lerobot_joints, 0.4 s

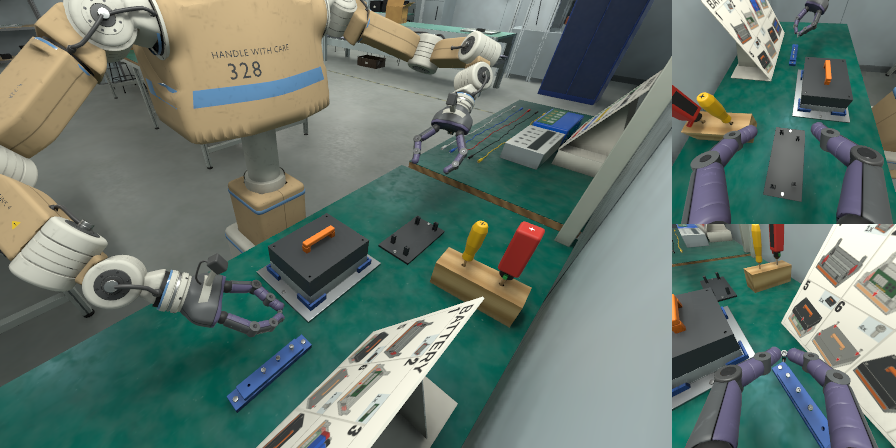R joints 22 57 -40 88 -35 16 130, 451 -276 132, 49 71 -51, 82 -57 0, 6, tips 0 -11 146, 0 11 146. L joints 56 49 -47 89 -72 16 132, 440 200 243, 13 -76 -64, -98 -18 0, 62, tips 0 40 146, 0 -39 146. Torso joints 598. Base. Camera 738 -422 578, -55 55 -63, 70 71 2
{"right_j1.pos": 22.1, "right_j2.pos": 57.2, "right_j3.pos": -39.5, "right_j4.pos": 88.0, "right_j5.pos": -34.5, "right_j6.pos": 15.7, "right_j7.pos": 130.2, "right_grip.pos": 5, "right_thumb_x.pos": 0.0, "right_thumb_y.pos": -11.2, "right_thumb_z.pos": 146.1, "right_index_x.pos": 0.0, "right_index_y.pos": 11.3, "right_index_z.pos": 146.3, "left_j1.pos": 55.8, "left_j2.pos": 49.4, "left_j3.pos": -46.6, "left_j4.pos": 89.0, "left_j5.pos": -71.6, "left_j6.pos": 15.7, "left_j7.pos": 132.3, "left_grip.pos": 49, "left_thumb_x.pos": 0.0, "left_thumb_y.pos": 39.7, "left_thumb_z.pos": 145.7, "left_index_x.pos": 0.0, "left_index_y.pos": -39.2, "left_index_z.pos": 146.2, "t1.pos": 598.1, "forward.pos": 0.0, "left.pos": 0.0, "turn_left.pos": 0.0}

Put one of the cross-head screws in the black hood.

{"right_j1.pos": 19.6, "right_j2.pos": 50.4, "right_j3.pos": -40.8, "right_j4.pos": 101.9, "right_j5.pos": -31.1, "right_j6.pos": -1.7, "right_j7.pos": 134.1, "right_grip.pos": 0, "right_thumb_x.pos": 0.0, "right_thumb_y.pos": -9.4, "right_thumb_z.pos": 145.3, "right_index_x.pos": 0.0, "right_index_y.pos": 9.0, "right_index_z.pos": 145.6, "left_j1.pos": 55.7, "left_j2.pos": 49.4, "left_j3.pos": -46.6, "left_j4.pos": 89.1, "left_j5.pos": -71.5, "left_j6.pos": 15.6, "left_j7.pos": 132.3, "left_grip.pos": 50, "left_thumb_x.pos": 0.0, "left_thumb_y.pos": 40.0, "left_thumb_z.pos": 145.6, "left_index_x.pos": 0.0, "left_index_y.pos": -39.5, "left_index_z.pos": 146.3, "t1.pos": 598.2, "forward.pos": 0.0, "left.pos": 0.1, "turn_left.pos": 0.0}
